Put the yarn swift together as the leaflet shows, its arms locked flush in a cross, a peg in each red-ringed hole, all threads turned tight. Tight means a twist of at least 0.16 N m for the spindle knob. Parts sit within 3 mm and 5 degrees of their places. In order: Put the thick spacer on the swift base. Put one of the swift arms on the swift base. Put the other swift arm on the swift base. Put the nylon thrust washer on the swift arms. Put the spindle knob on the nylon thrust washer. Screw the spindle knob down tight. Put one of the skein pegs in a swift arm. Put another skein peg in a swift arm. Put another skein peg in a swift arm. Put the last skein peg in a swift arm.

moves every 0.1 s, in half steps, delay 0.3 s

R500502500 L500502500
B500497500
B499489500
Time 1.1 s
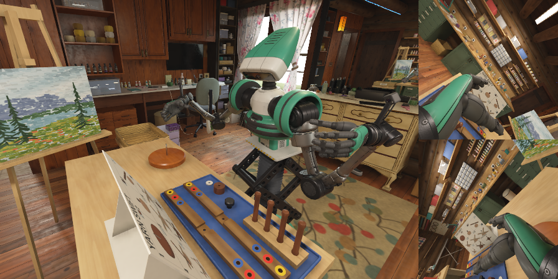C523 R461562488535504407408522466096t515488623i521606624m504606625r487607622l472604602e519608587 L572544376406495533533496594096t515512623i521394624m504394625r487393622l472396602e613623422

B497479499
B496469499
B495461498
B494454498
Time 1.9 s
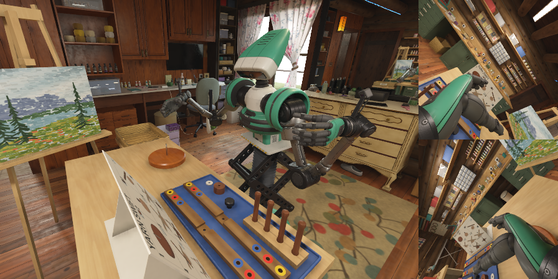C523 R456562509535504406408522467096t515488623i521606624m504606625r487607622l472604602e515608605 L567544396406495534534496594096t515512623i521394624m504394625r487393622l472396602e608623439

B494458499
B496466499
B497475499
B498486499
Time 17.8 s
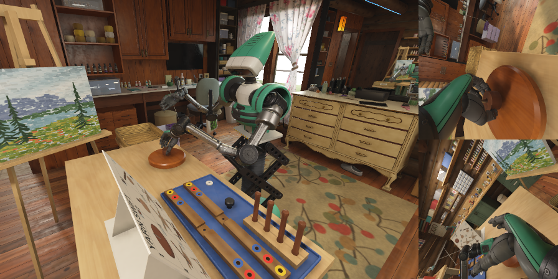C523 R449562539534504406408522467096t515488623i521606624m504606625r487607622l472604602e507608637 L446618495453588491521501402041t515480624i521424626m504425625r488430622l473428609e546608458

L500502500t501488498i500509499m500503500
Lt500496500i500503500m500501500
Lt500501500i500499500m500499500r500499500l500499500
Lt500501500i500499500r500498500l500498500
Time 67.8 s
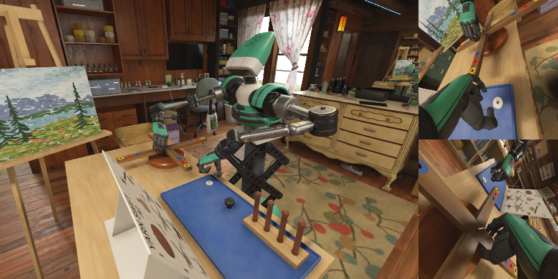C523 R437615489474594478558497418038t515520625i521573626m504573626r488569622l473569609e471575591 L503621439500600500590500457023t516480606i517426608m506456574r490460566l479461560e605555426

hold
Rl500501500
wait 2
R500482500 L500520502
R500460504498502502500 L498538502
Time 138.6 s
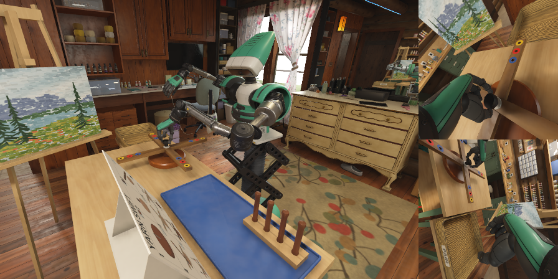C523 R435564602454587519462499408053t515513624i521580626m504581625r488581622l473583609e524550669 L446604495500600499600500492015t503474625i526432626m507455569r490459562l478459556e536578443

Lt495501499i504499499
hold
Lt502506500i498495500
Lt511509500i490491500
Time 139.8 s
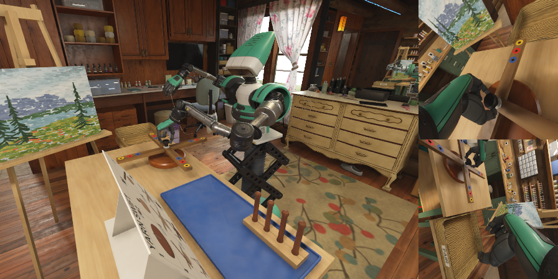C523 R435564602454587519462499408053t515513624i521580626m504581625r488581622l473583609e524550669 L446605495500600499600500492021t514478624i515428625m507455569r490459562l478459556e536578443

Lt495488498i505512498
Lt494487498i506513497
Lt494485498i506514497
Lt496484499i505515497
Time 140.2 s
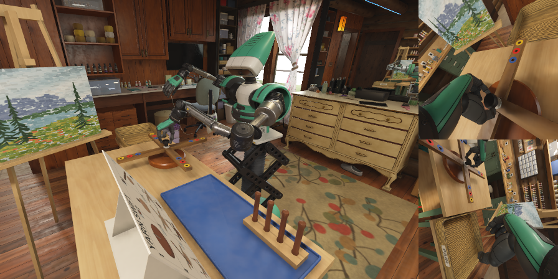C523 R435564602454587519462499408053t515513624i521580626m504581625r488581622l473583609e524550669 L446605495500600499600500492019t512477624i517429626m507455569r490459562l478459556e536578443

Lt497484499i503515497
Lt500484499i501515497
Lt496497500i503504500
Lt495502500i504500500
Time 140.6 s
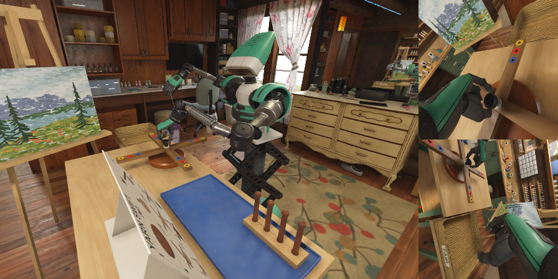C523 R435564602454587519462499408053t515513624i521580626m504581625r488581622l473583609e524550669 L446604495500600499600500492014t501473624i528433626m507455569r490459562l478459556e536578443

Lt495504500i503498500
Lt499505500i500496500
Lt507508500i493493500
Lt515510500i485491500
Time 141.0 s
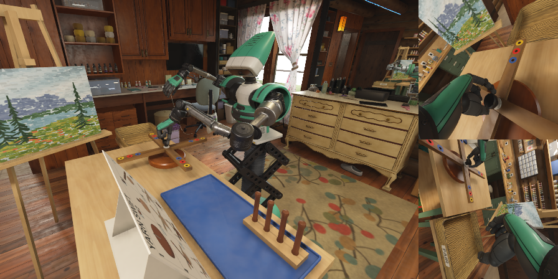C523 R435564602454587519462499408053t515513624i521580626m504581625r488581622l473583609e524550669 L446604495500600499600500492009t495469624i534436626m507455569r490459562l478459556e536578443

Lt518509500i482493500
Lt513503499i487498499
Lt507495499i494505499
Lt503489498i499511498
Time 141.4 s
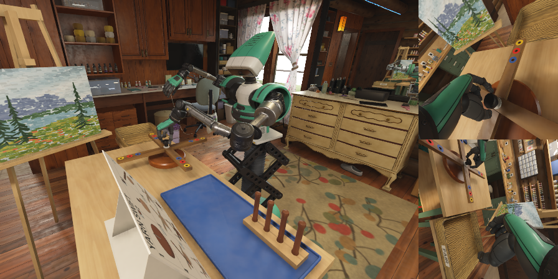C523 R435564602454587519462499408053t515513624i521580626m504581625r488581622l473583609e524550669 L446605495500600499600500491021t504477625i524427626m507455569r490459562l478459556e536578443

Lt502487498i501513498
Lt499489498i502512498
Lt498489498i504511498
Lt496488498i505511498
Lt495487499i506512498
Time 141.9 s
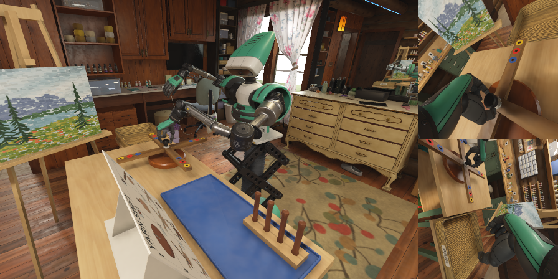C523 R435564602454587519462499408053t515513624i521580626m504581625r488581622l473583609e524550669 L446605495500600499600500491020t514477624i514429625m507455569r490459562l478459556e536578443

Lt495486499i506513498
Lt495485499i505514498
Lt497484498i504515497
Lt499484499i502515497
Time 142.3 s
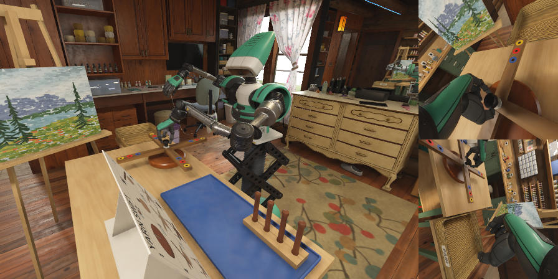C523 R435564602454587519462499408053t515513624i521580626m504581625r488581622l473583609e524550669 L446604495500600499600500492019t509476624i520430625m507455569r490459562l478459556e536578443

Lt501485499
Lt496498500i503502500
Lt495501499i504499500
Lt497503500i502497500
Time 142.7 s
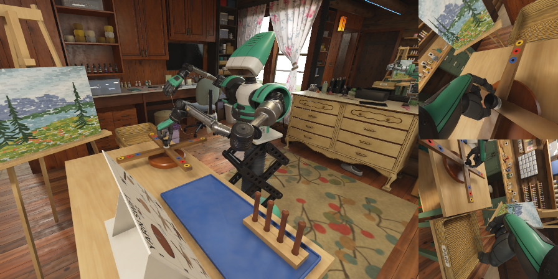C523 R435564602454587519462499408053t515513624i521580626m504581625r488581622l473583609e524550669 L446604495500600499600500492011t499471624i530435626m507455569r490459562l478459556e536578443

Lt504507500i497494500
Lt512510501i488491500
L502502500t518509500i483492500
Lt516505499i485496499
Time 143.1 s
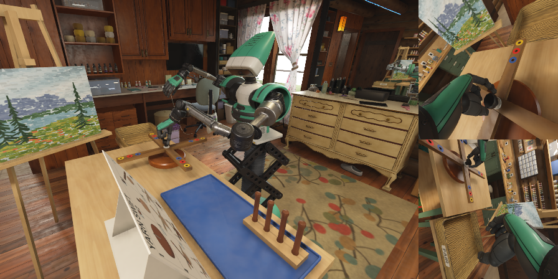C523 R435564602454587519462499408053t515513624i521580626m504581625r488581622l473583609e524550669 L446605495500600499600500492010t494470624i535435626m507455569r490459562l478459556e536578443

Lt510498499i491502499
Lt504491499i497509499
Lt502488498i500513498
L500502500t498489498i501512498
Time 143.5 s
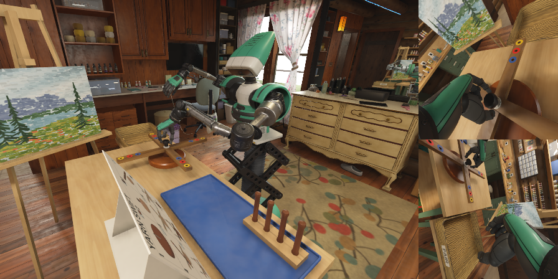C523 R435564602454587519462499408053t515513624i521580626m504581625r488581622l473583609e524550669 L446605495500600499600500492024t511480625i518426626m507455569r490459562l478459556e536579442

Li503512498
Lt496489498i504512498
Lt495488498i506512498
Lt493487498i506513497
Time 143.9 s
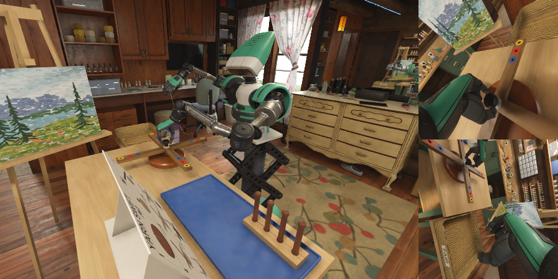C523 R435564602454587519462499408053t515513624i521580626m504581625r488581622l473583609e524550669 L446605495500600499600500491019t514476624i515429625m507455569r490459562l478459556e536579442

Lt493485498i506514497
Lt493484498i505515497
Lt494484498i503516497
Lt495483498i501516497
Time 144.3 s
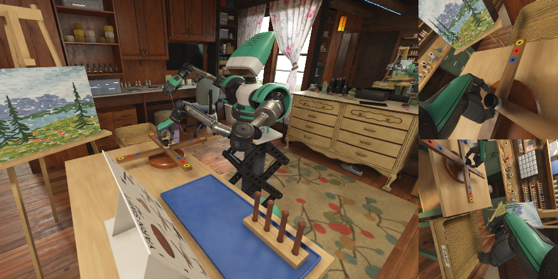C523 R435564602454587519462499408053t515513624i521580626m504581625r488581622l473583609e524550669 L446605495500600499600500492018t509476625i522430626m507455569r490459562l478459556e536579443

Lt498487499i500511498
Lt497493499i501506499
Lt494499499i503500500
Lt494501499i503499500
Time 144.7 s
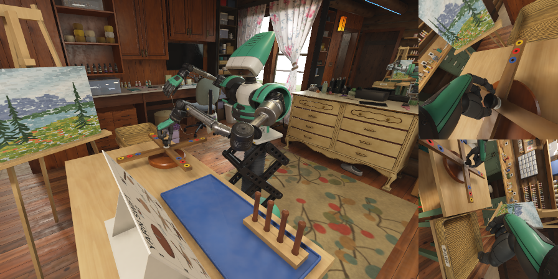C523 R435564603454587519462499408053t515513624i521580626m504581625r488581622l473583609e524550669 L446604495500600499600500492011t500471625i531435626m507455569r490459562l478459556e536579443

Lt500505500i498495500
Lt510509500i490491500
Lt517509500i483491500
Lt517507499i483494499
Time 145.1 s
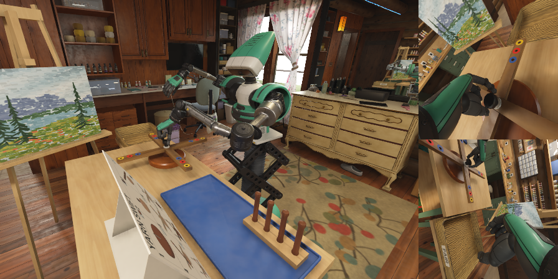C523 R435564602454587519462499408053t515513624i521580626m504581625r488581622l473583609e524550669 L446605495500600499600500492011t494471624i535435626m507455569r490459562l478459556e536579443

Lt499499500i500501500m500500501
Lt504502500i497500500m500501505r500501503l500500501
Lt503501500i497500500l500500502
Li494499500
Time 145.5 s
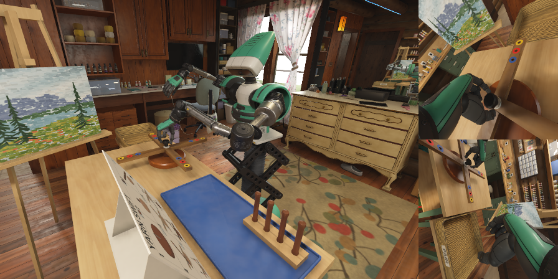C523 R435564602454587519462499408053t515513624i521580626m504581625r488581622l473583609e524550669 L446605495500600499600500492025t512480624i517425625m507455569r490459562l478459556e536579442

Lt503501500r500500502
Lt501503500i499498500l501502502
hold
Ll500501501
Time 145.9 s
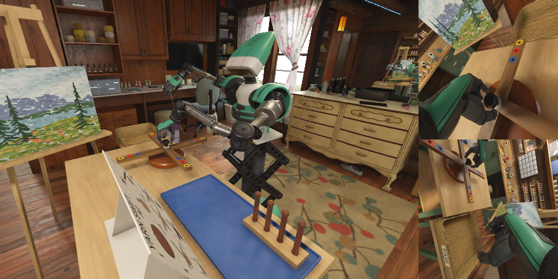C523 R435564602454587519462499408053t515513624i521580626m504581625r488581622l473583609e524550669 L446605495500600499600500491025t514481625i515425626m507456574r490460566l478459558e536579442

Li500499500
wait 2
L500502500500496500500
L500502500502490500500
L500502500502482500500
L498502500500476500500
L498500500500474500500
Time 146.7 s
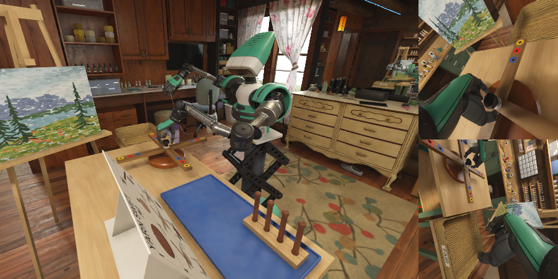C523 R435564602454587519462499408053t515513624i521580626m504581625r488581622l473583609e524550669 L446605495500600499600500494029t515483625i515423626m507456574r491460566l478461559e536579443

L500500500500476500500
L500502500500480500500
L500502500500486500500
hold
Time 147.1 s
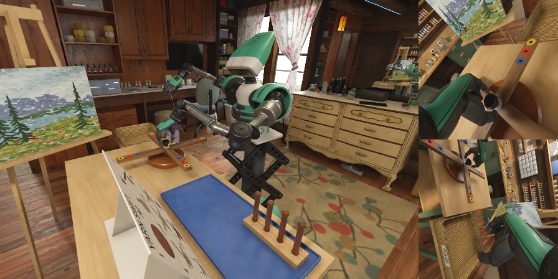C523 R435564602454587519462499408053t515513624i521580626m504581625r488581622l473583609e524550669 L445604495500600500599500511029t515483625i515423626m507456574r491460566l478461559e534579444

hold
hold
Lt500493500i500507500
Lt500488500i500512500
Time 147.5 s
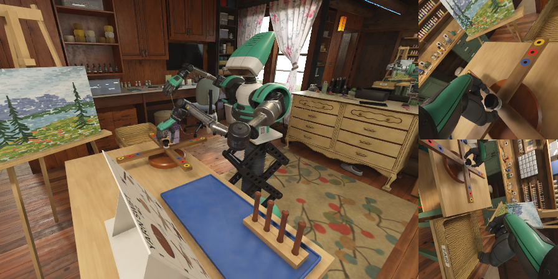C523 R435564602454587519462499408053t515513624i521580626m504581625r488581622l473583609e524550669 L445604495500600500598500519029t515483625i515423626m507456574r491460566l478461559e533579445

Lt501494499i501505499r500500499
Lt502487497i502512497m500500498r499500497l501500498
Lt502477493i503521493m500500497
Lt503471491i504527491m500500497r500500497l501500497
Lm500500497r500500497
Lt503471491i504527491m500500497l501500498
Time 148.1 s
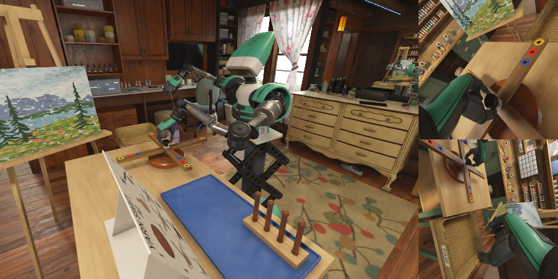C523 R435564602454587519462499408053t515513624i521580626m504581625r488581622l473583609e524550669 L446604495500600500598500519020t515478624i515429625m507456574r490460565l479461559e533579445

Lm500500497r500500497l500500498
Lm500500497l500500498
Lm500500497r500500497l500500498
L498502502500504500500
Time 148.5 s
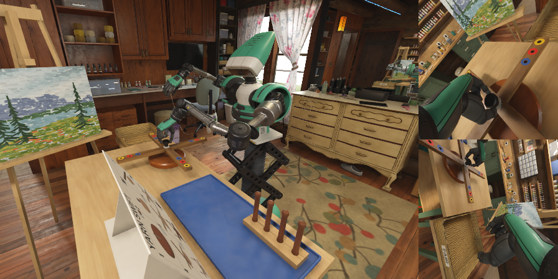C523 R435564602454587519462499408053t515513624i521580626m504581625r488581622l473583609e524550669 L446605494500600500598500519018t515477624i517431625m507456569r490460562l479461556e533579445

L498502502502512500500m500500497r500499497l500499498
L500502502502518500500e506490490
L500502502500520500500
L500502502500520500500m500499498r500499499l500499499
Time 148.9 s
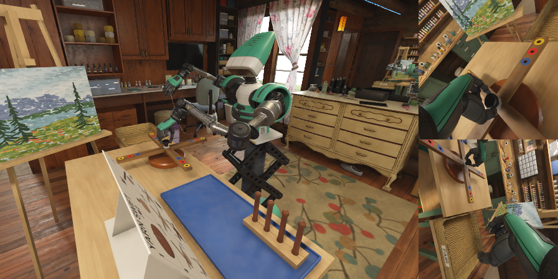C523 R435564602454587519462499408053t515513624i521580626m504581625r488581622l473583609e524550669 L446605494500600500598500517019t516477624i518431625m507456566r490460559l479460553e533579445

L500502502500520500500
L500502504500518500500
L500502502500494500500r499498499
hold
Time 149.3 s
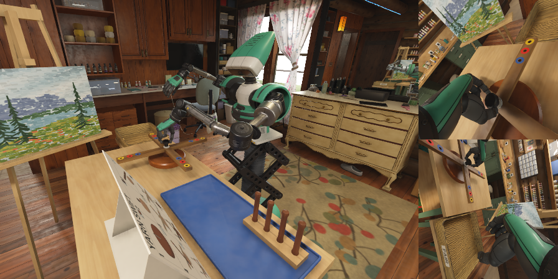C523 R435564602454587519462499408053t515513624i521580626m504581625r488581622l473583609e524550669 L446604494500600500600500504019t518477624i517431625m507456563r490459557l478459552e535578443

L500502502
hold
hold
L500502502500508500500
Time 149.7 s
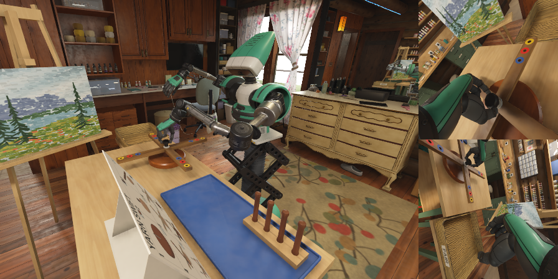C523 R435564602454587519462499408053t515513624i521580626m504581625r488581622l473583609e524550669 L446604494500600500600500505019t518477624i517431625m507455562r490457556l478459551e535578443

L500502502500512500500
L500502500500514500500
L500502500500516500500
L500502502500516500500
L500502502502514500500
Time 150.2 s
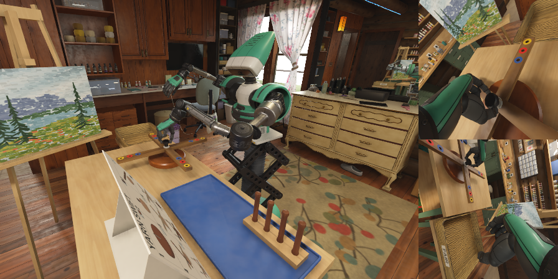C523 R435564602454587519462499408053t515513624i521580626m504581625r488581622l473583609e524550669 L446604494500600500600500501019t518477624i517431625m507455562r490457556l478459551e535578443

L500502502502510500500t496471491
hold
hold
Lt496478494i501520494
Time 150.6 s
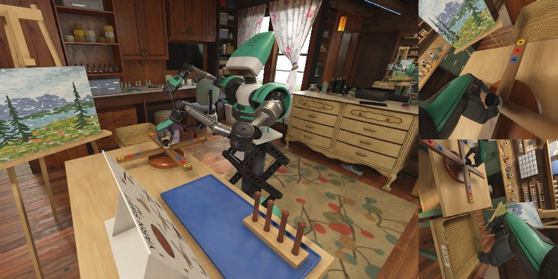C523 R435564602454587519462499408053t515513624i521580626m504581625r488581622l473583609e524550669 L446604494500600500600500492019t520477624i517431625m507455562r490457556l478459551e536578442

Lt498493499i500507499
Lt500501500i501500500
Lt501501500i502499500
Lt501501500i502498500
Lt500502500i500498500
Lt499506500i500494500m500501502r500501501l500501501
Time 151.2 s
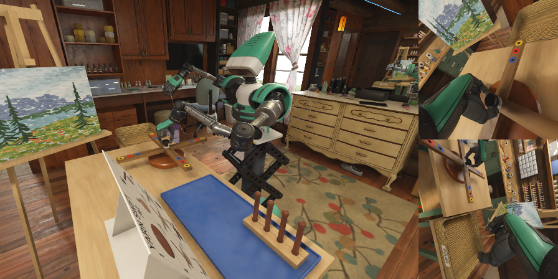C523 R435564602454587519462499408053t515513624i521580626m504581625r488581622l473583609e524550669 L445604494500600500599500489020t519478625i516430626m507455562r490457556l478459551e536578442

Lt497506500i499495500m500501506r500501502l500501504
Lt497503500i499497500m500502507r500502506l500501503
Lt497500500m500501507r500501504l501501506
Lt498499500i499500500m500500506r501503504
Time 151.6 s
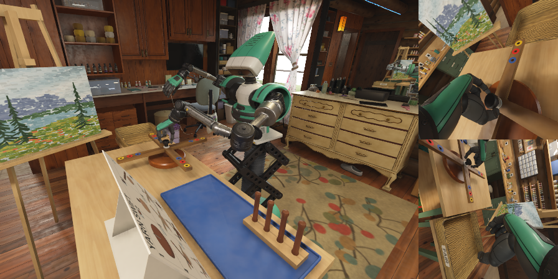C523 R435564602454587519462499408053t515513624i521580626m504581625r488581622l473583609e524550669 L445604494500600500599500489027t519482625i517425626m507456563r490458556l478459552e536578442

Lr500502503l501501504
Lt499499500m500499503r500501503
hold
hold
